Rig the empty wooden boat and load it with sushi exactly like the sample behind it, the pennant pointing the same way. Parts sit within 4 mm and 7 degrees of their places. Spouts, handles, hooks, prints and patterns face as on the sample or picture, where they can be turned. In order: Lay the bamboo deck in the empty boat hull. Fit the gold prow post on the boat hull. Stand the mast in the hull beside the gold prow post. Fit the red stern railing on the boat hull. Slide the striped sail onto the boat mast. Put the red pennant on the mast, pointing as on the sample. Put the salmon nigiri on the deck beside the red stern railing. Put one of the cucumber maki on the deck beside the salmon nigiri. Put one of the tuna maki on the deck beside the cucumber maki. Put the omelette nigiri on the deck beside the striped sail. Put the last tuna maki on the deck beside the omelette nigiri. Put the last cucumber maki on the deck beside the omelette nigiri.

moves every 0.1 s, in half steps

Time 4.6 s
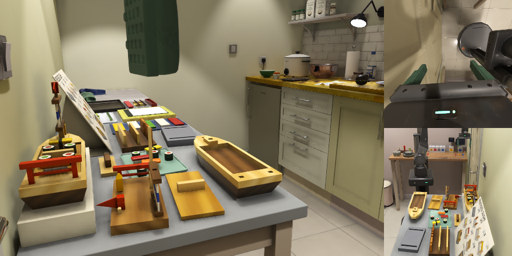C514 R485499267500600500590500544110e572426294

R502498501
B502498500
B506494500
B511487500
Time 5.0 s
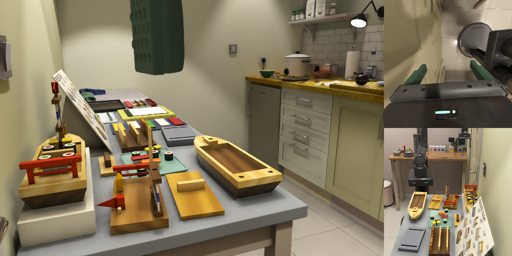C514 R485499269500600500590500544110e573426296

B517480500
R503500507 B523474500
B528469499
R500500504 B533464499
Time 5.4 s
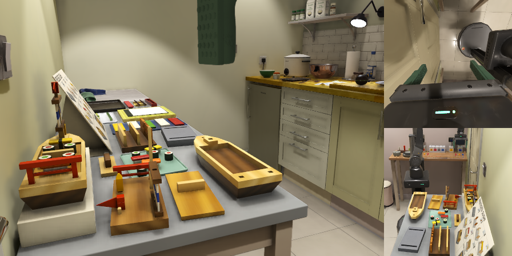C514 R492499284500600500590500544110e578426309

B537460500
B540456500
B543453499
B545450499
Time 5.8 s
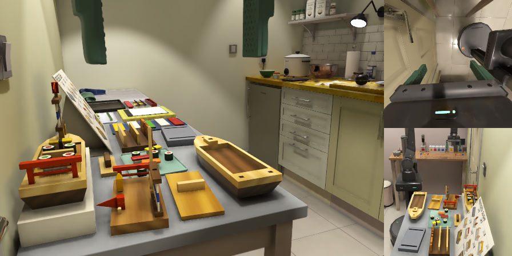C514 R501499309500600500590500544110e587426332

B546448499
B547447500
B548448500
B547449499
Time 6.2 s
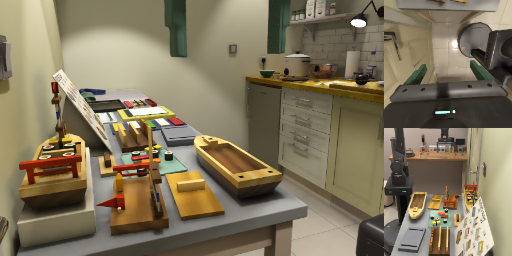C514 R513499337500600500590500544110e599426361

B545450499
B543452499
B540455500
B537459500
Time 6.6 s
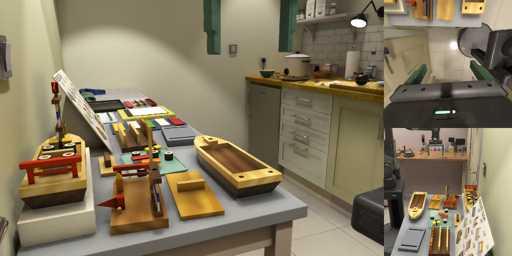C514 R523499363500600500590500544110e609426387

B533464500
B528469499
B523474499
B518480500
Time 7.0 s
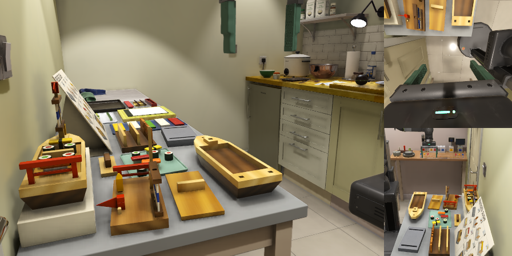C514 R529499379500600500590500544110e616426404

B513486500
B507493500
B505498500
B512500500
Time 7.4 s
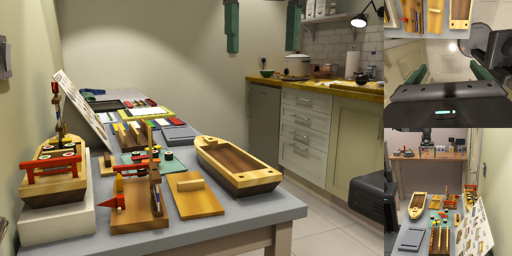C514 R530499383500600500590500544110e618426409

B526500500
B540499500
B551499500
B558499500
